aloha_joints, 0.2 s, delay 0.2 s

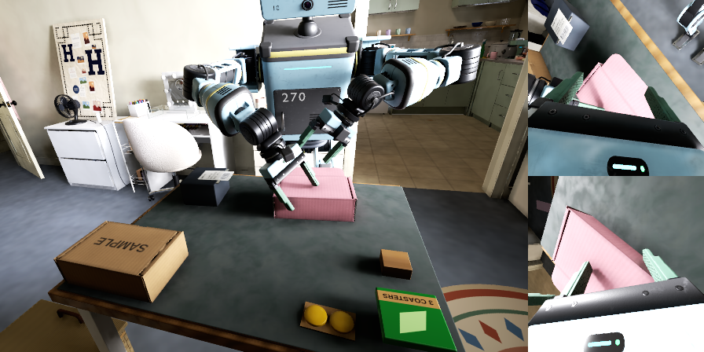R joints 114 20 -107 70 -63 51 -2, 605 -32 74, 4 50 -86, 66 -66 -35, 90. L joints 116 33 -99 103 107 -48 88, 476 6 140, -4 -61 -79, -45 72 -53, 110. Torso joints 421. Base. Camera 1214 -50 419, -90 -12 -43, -10 99 -6
[2.016, 0.578, -1.724, 1.805, 1.875, -0.834, 1.527, 1.00, 1.989, 0.356, -1.860, 1.228, -1.098, 0.883, -0.038, 0.82, 0.421, 0.000, 0.000, 0.000]

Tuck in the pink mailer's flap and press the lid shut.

[1.997, 0.573, -1.723, 1.789, 1.872, -0.826, 1.511, 1.00, 1.989, 0.354, -1.864, 1.227, -1.104, 0.882, -0.037, 0.82, 0.421, 0.000, 0.000, 0.000]
